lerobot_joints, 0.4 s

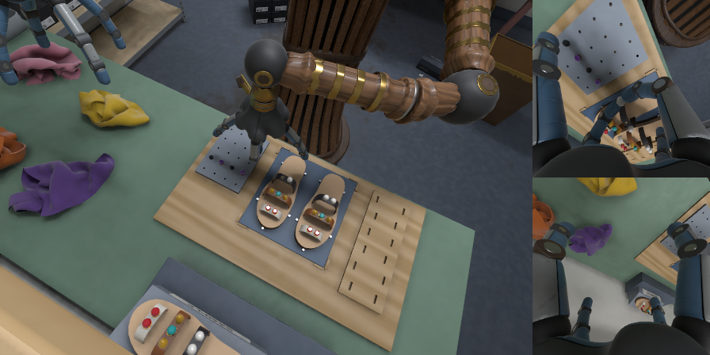R joints 93 92 -68 109 95 -95 -43, 555 -607 350, 28 1 -96, 47 87 14, 195, tips 0 -110 179, 109 0 179, 0 109 179, -109 0 179. L joints 1 79 -82 93 79 -98 83, 562 -204 126, 0 0 -100, -99 13 0, 11, tips 0 15 163, 130 0 170, 0 -16 162, -129 0 170. Torso joints 265. Camera 945 -174 743, -42 0 -91, -13 99 6
{"right_j1.pos": 93.1, "right_j2.pos": 92.1, "right_j3.pos": -67.5, "right_j4.pos": 109.4, "right_j5.pos": 95.1, "right_j6.pos": -94.7, "right_j7.pos": -43.2, "right_grip.pos": 100, "right_thumb_x.pos": 0.0, "right_thumb_y.pos": -109.6, "right_thumb_z.pos": 178.9, "right_index_x.pos": 109.4, "right_index_y.pos": 0.0, "right_index_z.pos": 179.0, "right_middle_x.pos": 0.0, "right_middle_y.pos": 109.4, "right_middle_z.pos": 179.0, "right_ring_x.pos": -109.4, "right_ring_y.pos": 0.0, "right_ring_z.pos": 179.0, "left_j1.pos": 1.4, "left_j2.pos": 78.7, "left_j3.pos": -82.4, "left_j4.pos": 93.4, "left_j5.pos": 79.0, "left_j6.pos": -97.8, "left_j7.pos": 82.8, "left_grip.pos": 6, "left_thumb_x.pos": 0.0, "left_thumb_y.pos": 14.9, "left_thumb_z.pos": 162.7, "left_index_x.pos": 129.8, "left_index_y.pos": 0.0, "left_index_z.pos": 170.1, "left_middle_x.pos": -0.2, "left_middle_y.pos": -16.0, "left_middle_z.pos": 162.5, "left_ring_x.pos": -128.7, "left_ring_y.pos": 0.0, "left_ring_z.pos": 169.9, "t1.pos": 265.0}

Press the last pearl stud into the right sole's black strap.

{"right_j1.pos": 93.2, "right_j2.pos": 92.1, "right_j3.pos": -67.5, "right_j4.pos": 109.4, "right_j5.pos": 95.1, "right_j6.pos": -94.6, "right_j7.pos": -43.2, "right_grip.pos": 100, "right_thumb_x.pos": 0.0, "right_thumb_y.pos": -109.6, "right_thumb_z.pos": 178.9, "right_index_x.pos": 109.4, "right_index_y.pos": 0.0, "right_index_z.pos": 179.0, "right_middle_x.pos": 0.0, "right_middle_y.pos": 109.4, "right_middle_z.pos": 179.0, "right_ring_x.pos": -109.4, "right_ring_y.pos": 0.0, "right_ring_z.pos": 179.0, "left_j1.pos": 7.7, "left_j2.pos": 79.1, "left_j3.pos": -82.5, "left_j4.pos": 91.7, "left_j5.pos": 79.0, "left_j6.pos": -97.7, "left_j7.pos": 75.1, "left_grip.pos": 0, "left_thumb_x.pos": 0.0, "left_thumb_y.pos": 13.2, "left_thumb_z.pos": 161.5, "left_index_x.pos": 129.6, "left_index_y.pos": 0.0, "left_index_z.pos": 170.2, "left_middle_x.pos": -0.2, "left_middle_y.pos": -13.3, "left_middle_z.pos": 160.9, "left_ring_x.pos": -128.8, "left_ring_y.pos": 0.0, "left_ring_z.pos": 169.8, "t1.pos": 265.2}
